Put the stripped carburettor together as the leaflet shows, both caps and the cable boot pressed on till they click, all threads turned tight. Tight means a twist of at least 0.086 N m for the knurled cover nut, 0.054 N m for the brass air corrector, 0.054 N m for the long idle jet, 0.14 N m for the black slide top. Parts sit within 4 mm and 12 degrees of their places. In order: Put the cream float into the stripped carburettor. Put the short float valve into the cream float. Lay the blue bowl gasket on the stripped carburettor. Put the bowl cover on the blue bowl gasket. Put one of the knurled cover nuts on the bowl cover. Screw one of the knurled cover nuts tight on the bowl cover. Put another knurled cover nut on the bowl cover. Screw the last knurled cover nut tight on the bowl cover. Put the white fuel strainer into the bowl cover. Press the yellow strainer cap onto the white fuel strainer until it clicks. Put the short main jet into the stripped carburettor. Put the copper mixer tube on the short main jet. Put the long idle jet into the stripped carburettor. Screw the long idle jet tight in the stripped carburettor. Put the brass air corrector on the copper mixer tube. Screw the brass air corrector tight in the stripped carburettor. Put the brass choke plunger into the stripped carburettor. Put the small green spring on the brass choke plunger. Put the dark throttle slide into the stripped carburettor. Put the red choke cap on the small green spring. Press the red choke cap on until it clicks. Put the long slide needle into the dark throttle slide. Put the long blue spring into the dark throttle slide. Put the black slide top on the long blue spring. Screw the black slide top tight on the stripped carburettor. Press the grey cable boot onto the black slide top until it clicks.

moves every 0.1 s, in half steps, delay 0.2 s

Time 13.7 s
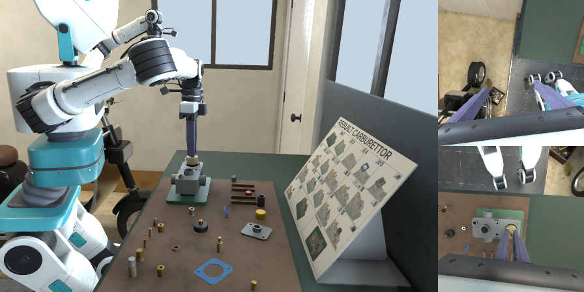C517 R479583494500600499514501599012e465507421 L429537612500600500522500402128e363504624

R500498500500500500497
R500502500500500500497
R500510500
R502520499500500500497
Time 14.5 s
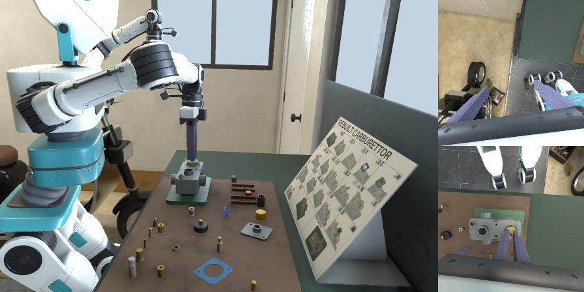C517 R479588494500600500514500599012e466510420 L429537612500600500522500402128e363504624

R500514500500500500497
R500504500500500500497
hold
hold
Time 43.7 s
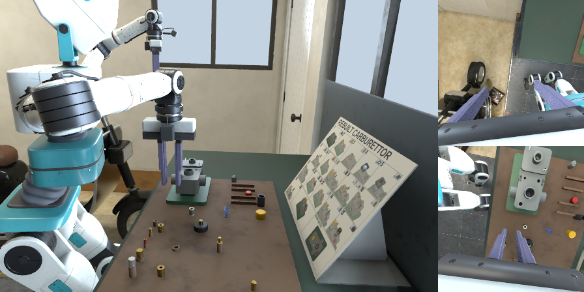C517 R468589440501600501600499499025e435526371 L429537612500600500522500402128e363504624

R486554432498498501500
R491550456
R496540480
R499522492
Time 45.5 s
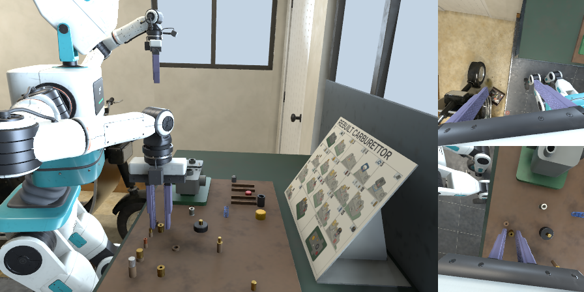C517 R465607424500600500600500501025e421536364 L429537612500600500522500402128e363504624

R500500500500500500495
hold
R500500500500500500495
hold
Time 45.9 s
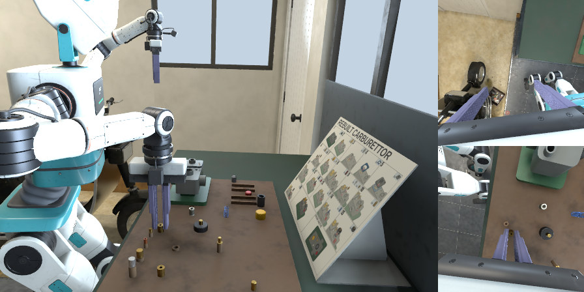C517 R465607424500600500600500501014e421536364 L429537612500600500522500402128e363504624

R500500500500500500495
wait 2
R501478502500494500500
R501456508500486500500
R501444525500476500500
R505442539500470500500e540466521
R505448552498466501500
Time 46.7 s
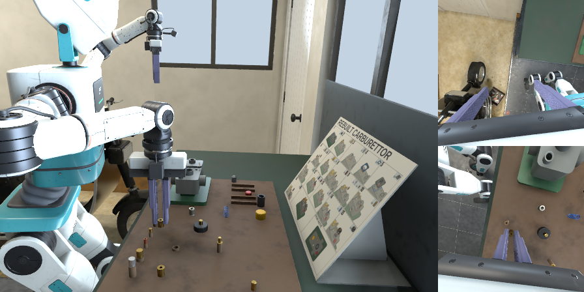C517 R465601426500600500600500508014e423534365 L429537612500600500522500402128e363504624

R507454562500466500500
R507462568501466502500
R509468572501466502500
R508474574502466499500e555458552
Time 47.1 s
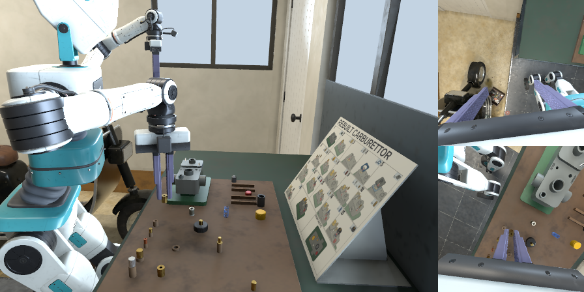C517 R466589438500600500594500534014e436525372 L429537612500600500522500402128e363504624

R508478574502466499500e551462553
R508480574502466499500e549464558
R508484576502466499500
R508486576502466499500
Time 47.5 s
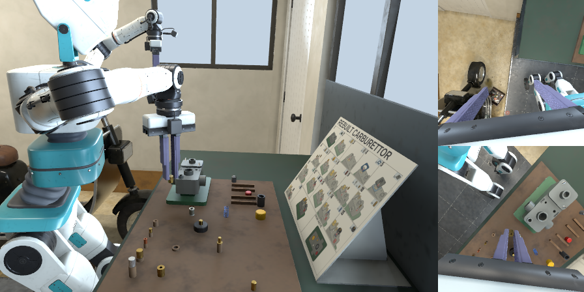C517 R468584455500600499582500558014e448516385 L429537612500600500522500402128e363504624

R508488576500466500500
R508492576500466500500
R509494578502466499500
R509496578502466499500
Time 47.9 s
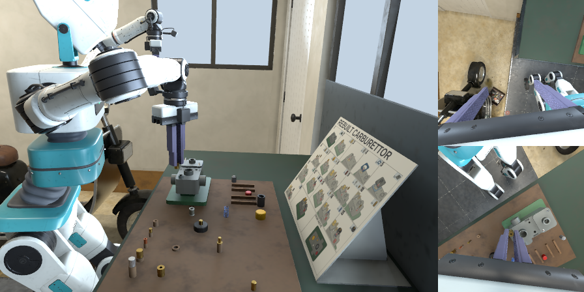C517 R470581472500600499563501577014e458511400 L429537612500600500522500402128e363504624

R508498576502468499500e526490572
R508504574502468499500e521494571
R508508570502468499500
R505512552502476499500
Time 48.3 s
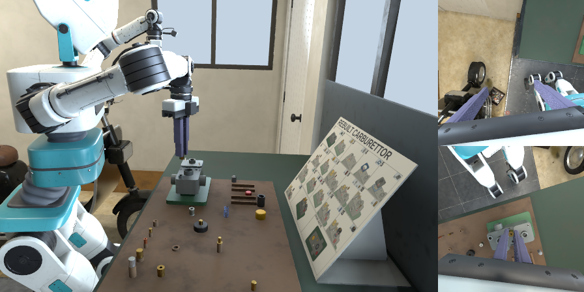C517 R472580489500600499542501591014e464510417 L429537612500600500522500402128e363504624

R503516531500484500500
R501510514500492500500
hold
R500500500502500499500
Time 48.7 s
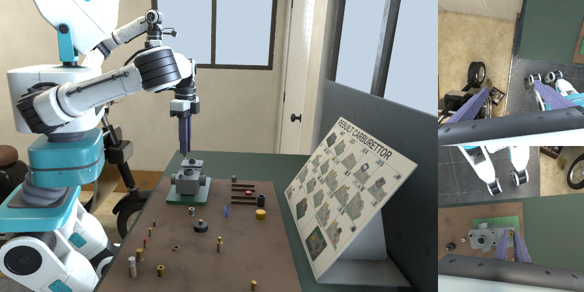C517 R473583499500600499526501597014e467512425 L429537612500600500522500402128e363504624

hold
R499502498500500500490
R500512500
R502522499
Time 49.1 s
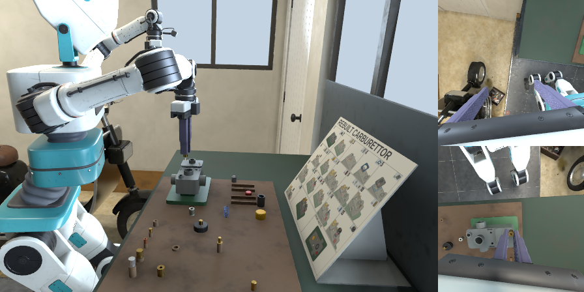C517 R473583499500600500525500597014e467512424 L429537612500600500522500402128e363504624

R500516500
hold
R500504500
hold
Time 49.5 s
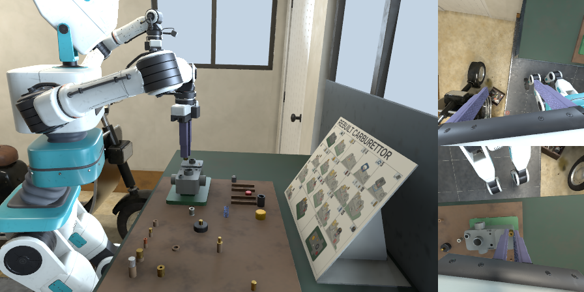C517 R473586499500600500525500597014e467513424 L429537612500600500522500402128e363504624

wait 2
R500504500500546500500
R500504500500592500500e494482502
R500504500500608500500
R500504500500608500500
R500504500500608500500e493480503
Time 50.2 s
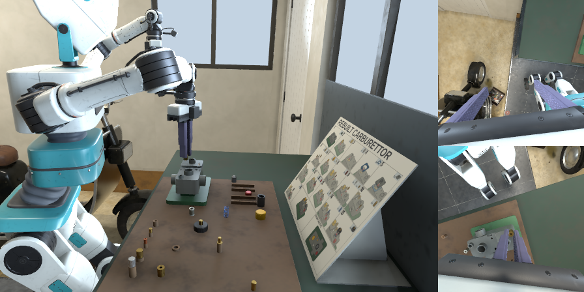C517 R473586499500600500565500576014e466510425 L429537612500600500522500402128e363504624

R500504500500610500500
R500504500500610500500
R500504500500608500500e489474504
R500504500500608500500
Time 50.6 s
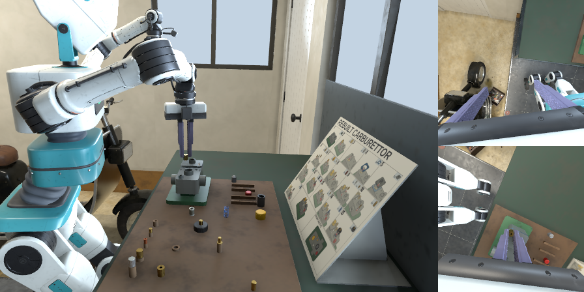C517 R473586499500600500600500503014e465506426 L429537612500600500522500402128e363504624

R500504500500610500500
R500504500500610500500
R500504500500608500500e485470510
R500504500500608500500
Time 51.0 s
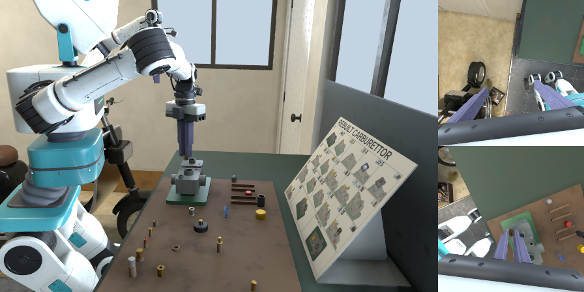C517 R473586499500600500570500428014e462500427 L429537612500600500522500402128e363504624

R500504500500608500500
R500502500500608500500
R500502500500610500500e479468517
R500502500500610500500
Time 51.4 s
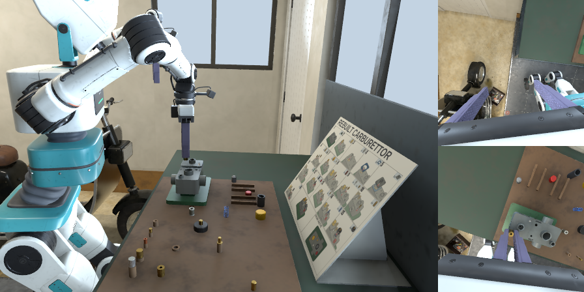C517 R473586499500600500495500400014e459494429 L429537612500600500522500402128e363504624

R500502500500608500500
R500502500500608500500
R500502500500600500500
R500502500500560500500
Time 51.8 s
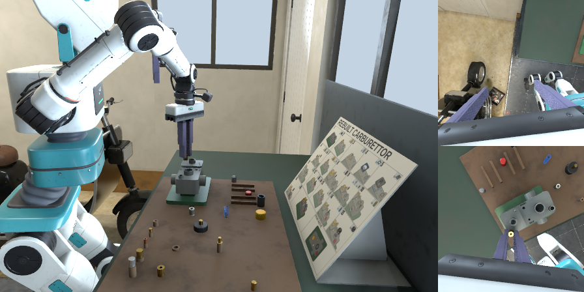C517 R473586499500600500422500437014e454487433 L429537612500600500522500402128e363504624

R500502500498520501500
hold
hold
R500502500500498500510
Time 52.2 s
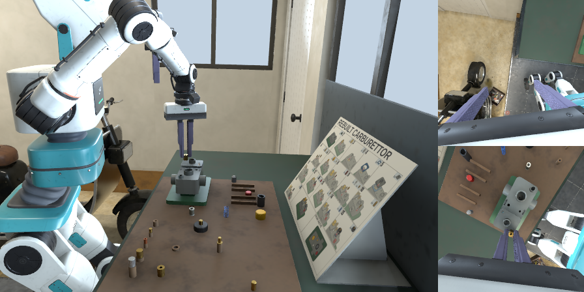C517 R473586499500600500404500471014e452485435 L429537612500600500522500402128e363504624

R500502500500498500506
hold
hold
hold
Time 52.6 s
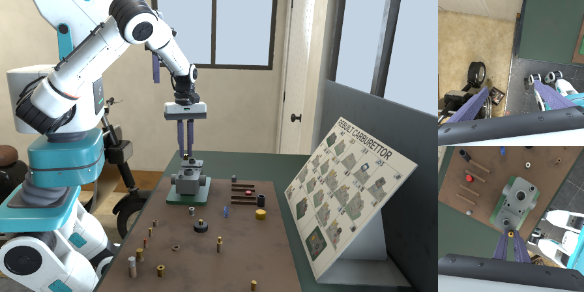C517 R473586499500600500404500471020e452485436 L429537612500600500522500402128e363504624

R500498500
R500498500500476500500
R500498500500434500500
R500500500500404500500
R500500500500396500500
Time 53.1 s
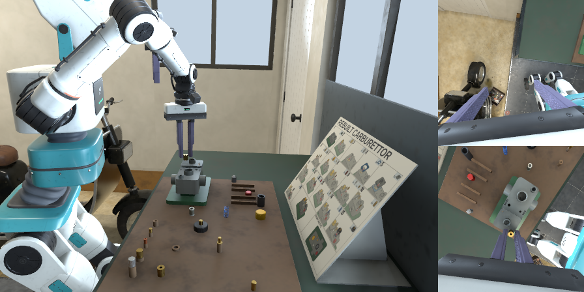C517 R473586499500600500410500457020e454487434 L429537612500600500522500402128e363504624

R500500500500396500500e519526484
R500500500500396500500
R500502500500396500500
R502502499500396500500
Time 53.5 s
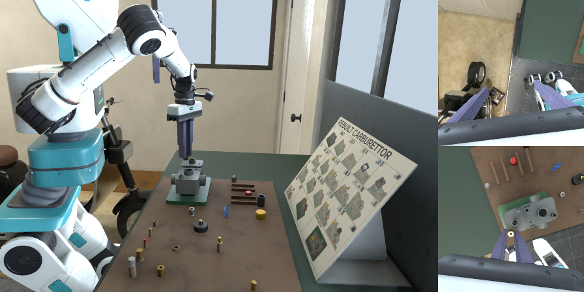C517 R473586499500600500468500405020e458493430 L429537612500600500522500402128e363504624

R502500499500396500500e513524489
R500500500500396500500
R500500500500396500500
R500500500500394500500
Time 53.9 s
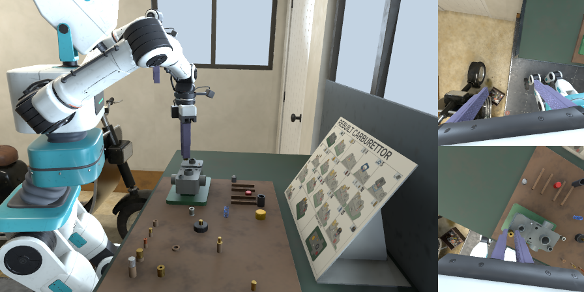C517 R473586499500600500546500411020e462500427 L429537612500600500522500402128e363504624

R500500500500394500500e510520494
R500500500500396500500
R500500500500396500500
R498500501500396500500
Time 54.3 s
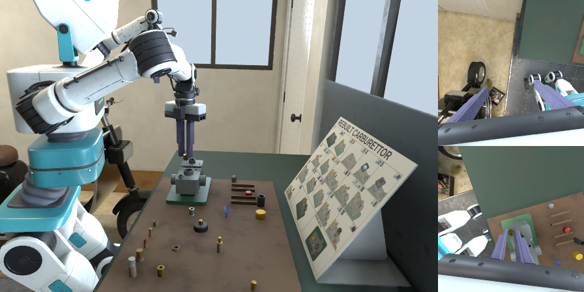C517 R473586499500600500596500473020e464505426 L429537612500600500522500402128e363504624

R500500500500396500500e507520497
R500502500500396500500
R500500500500396500500
R500500500498396501500e504512500
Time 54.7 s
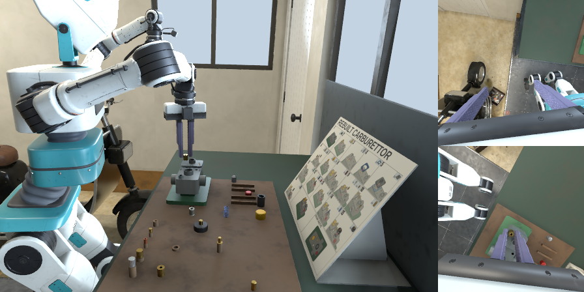C517 R473586499500600500586500551020e466510425 L429537612500600500522500402128e363504624

R500500500500396500500
R500500500500396500500
R500500500500396500500
R500502500500396500500
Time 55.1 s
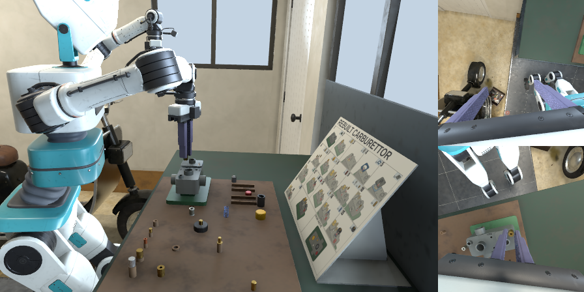C517 R473586499500600500523500597020e468514424 L429537612500600500522500402128e363504624

R500500500499394498500e503510503
R500500500499394498500
R500500500500396500500
R500502500498396501500
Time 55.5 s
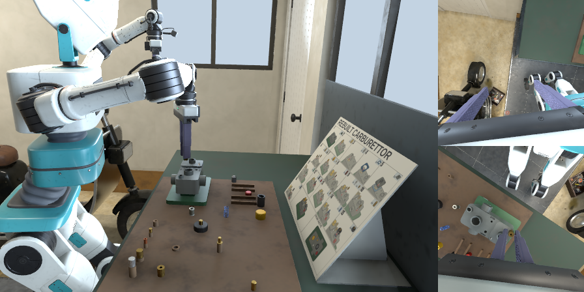C517 R473586499500600500445500584020e469517424 L429537612500600500522500402128e363504624

R500500500500420500500
R500500500500462500500
hold
hold
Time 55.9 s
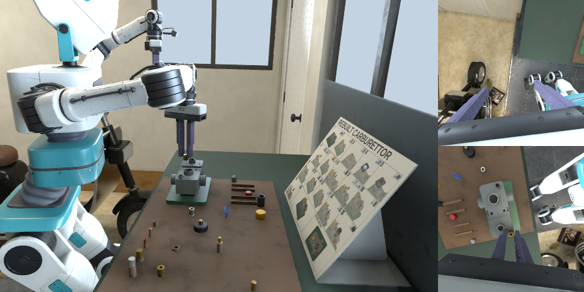C517 R473586499500600500406500533020e469521424 L429537612500600500522500402128e363504624

R500500500500502500480
hold
hold
hold
hold
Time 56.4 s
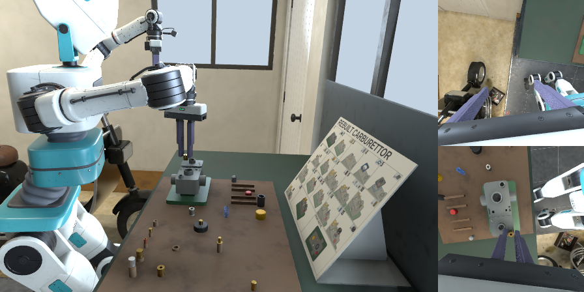C517 R473586499500600500405500532019e469521424 L429537612500600500522500402128e363504624

hold
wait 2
R500500500500544500500e496486501
R500500500500590500500
R500500500500604500500
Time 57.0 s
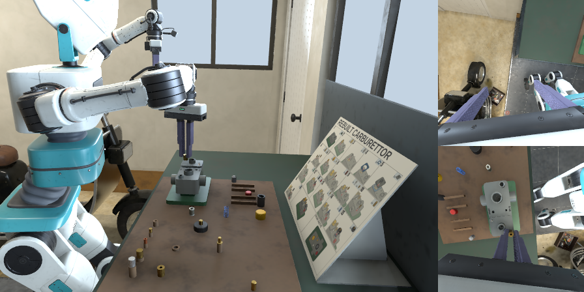C517 R473586499500600500411500545014e469519424 L429537612500600500522500402128e363504624

R500500500500604500500
R500500500500604500500e494478502
R500500500500604500500
R500500500500604500500
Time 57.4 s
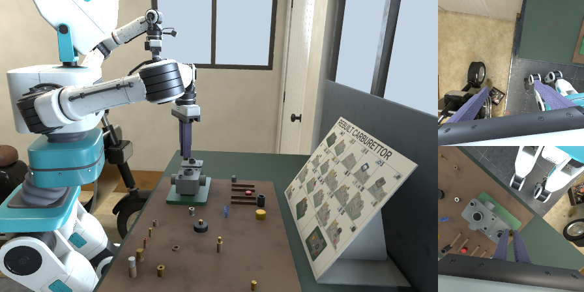C517 R473586499500600500470500596014e468516424 L429537612500600500522500402128e363504624

R500500500500604500500
R500500500500604500500
R500500500500604500500e493478503
R500500500500606500500
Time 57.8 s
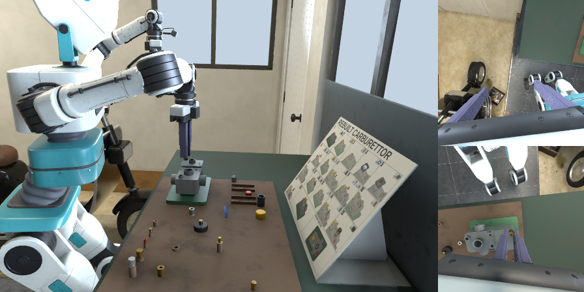C517 R473586499500600500548500588014e467513424 L429537612500600500522500402128e363504624

R500500500500606500500
R500500500500604500500
R500500500500604500500e491476504
R499500498500604500500
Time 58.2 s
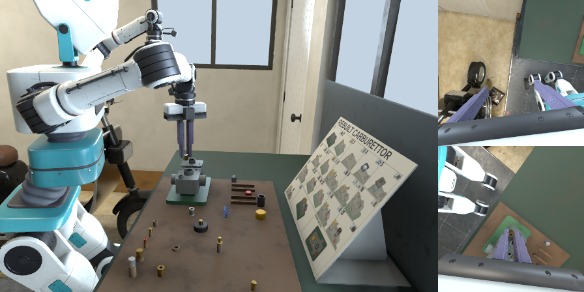C517 R473586499500600500597500525014e466508425 L429537612500600500522500402128e363504624

R499498498500604500500
R499498498500604500500e489474504
R500498500500604500500
R500498500500604500500
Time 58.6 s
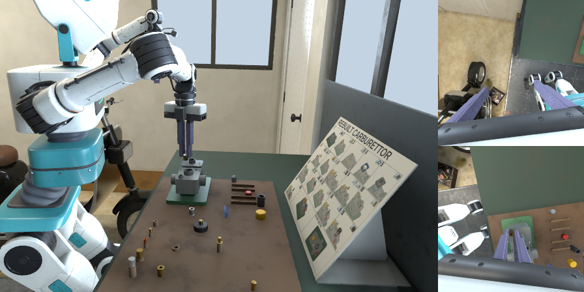C517 R473586499500600500585500448014e463503426 L429537612500600500522500402128e363504624

R499498498500606500500e486472508
R499498498500606500500
R500498500500604500500
R500498500500604500500
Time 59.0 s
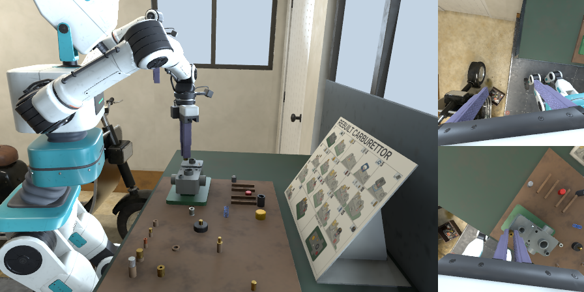C517 R473586499500600500520500402014e461497428 L429537612500600500522500402128e363504624

R498498501500604500500e478468515
R498498501500604500500
R498498501500604500500
R498498501500604500500
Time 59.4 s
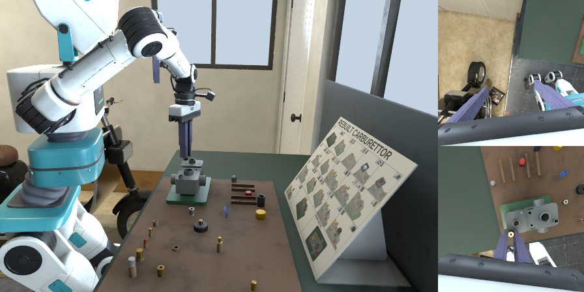C517 R473586499500600500444500417014e456491431 L429537612500600500522500402128e363504624

R500498500500596500510
R500498500500560500506
hold
R500498500500502500500
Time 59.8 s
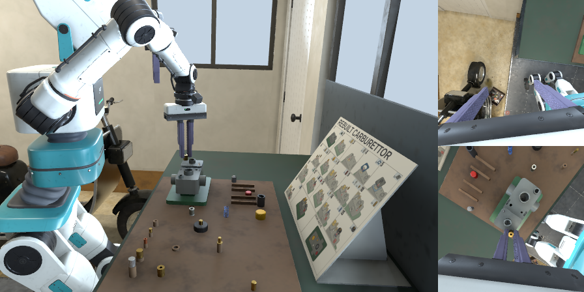C517 R473586499500600500405500469014e453486435 L429537612500600500522500402128e363504624

hold
hold
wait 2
R500500500500456500500
R500500500500410500500
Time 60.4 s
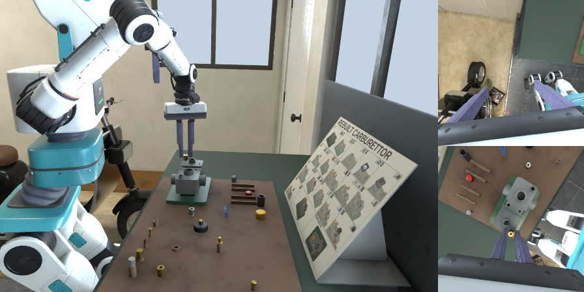C517 R473586499500600500404500470020e452486435 L429537612500600500522500402128e363504624

R500502500500396500500
R500502500500396500500e518524486
R500500500500396500500
R500498500500396500500
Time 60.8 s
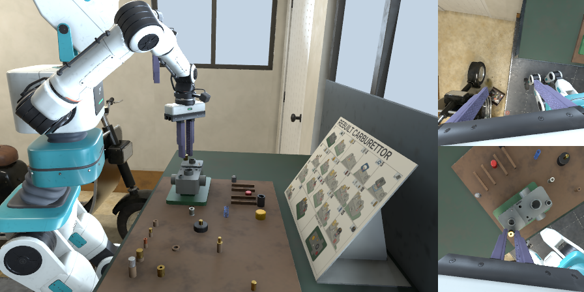C517 R473586499500600500441500419020e457492431 L429537612500600500522500402128e363504624

R500500500500396500500
R500500500500396500500
R500500500500396500500
R500500500500396500500e512522491
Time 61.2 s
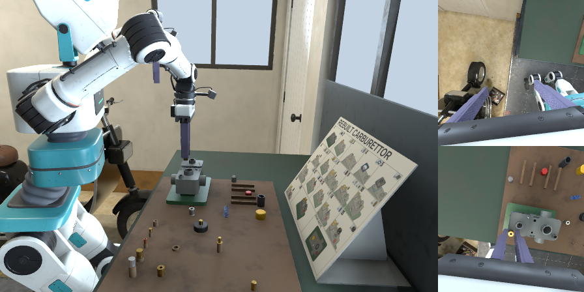C517 R473586499500600500518500402020e461498428 L429537612500600500522500402128e363504624

R500502500500396500500
R498500501500394500500
R500500500500394500500
R500500500500396500500e507516495
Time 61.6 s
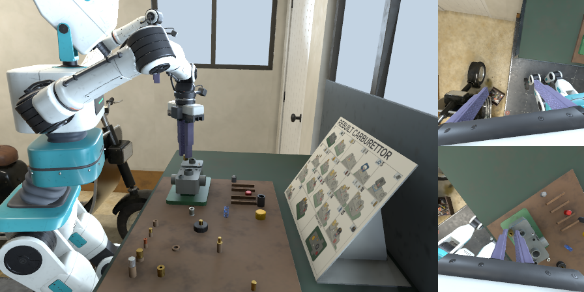C517 R473586499500600500583500445020e464504426 L429537612500600500522500402128e363504624

R500500500500396500500
R500500500500396500500
R500502500500396500500
R500502500500396500500
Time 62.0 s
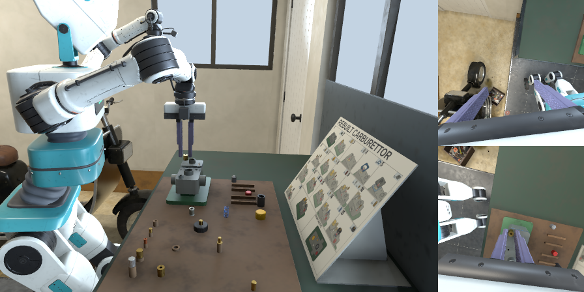C517 R473586499500600500597500523020e466508425 L429537612500600500522500402128e363504624

R500500500500396500500e506516498
R500500500500396500500
R500500500500396500500
R500500500500396500500e504514500
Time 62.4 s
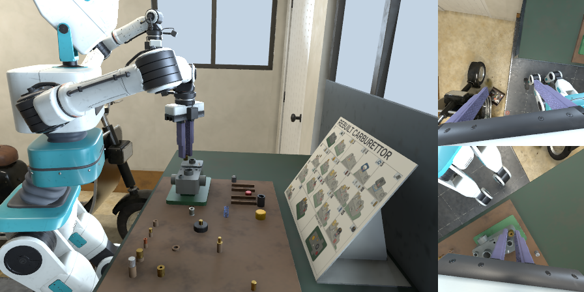C517 R473586499500600500551500586020e467513424 L429537612500600500522500402128e363504624

R500500500500396500500
R500500500500394500500
R500500500497394499500
R500500500499396498500e503510503
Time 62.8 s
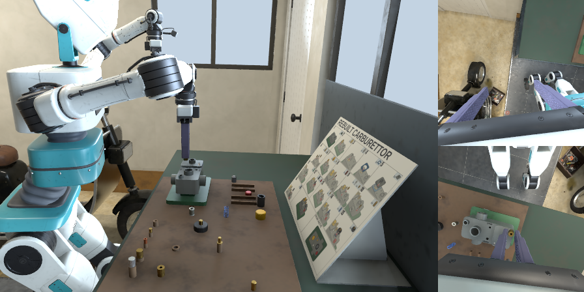C517 R473586499500600501473499596020e469517424 L429537612500600500522500402128e363504624

R500500500500396500500
R500500500500404500500
R500500500500440500500
R500500500
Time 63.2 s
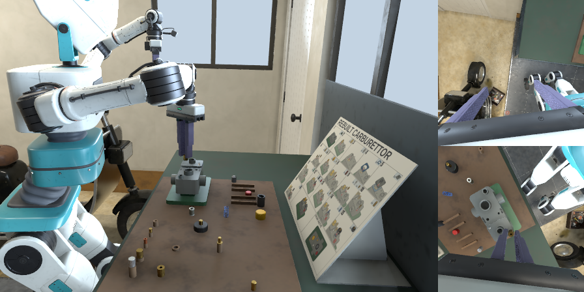C517 R473586499500600500412500548020e469520424 L429537612500600500522500402128e363504624

hold
R500500500500500500480
hold
hold
hold
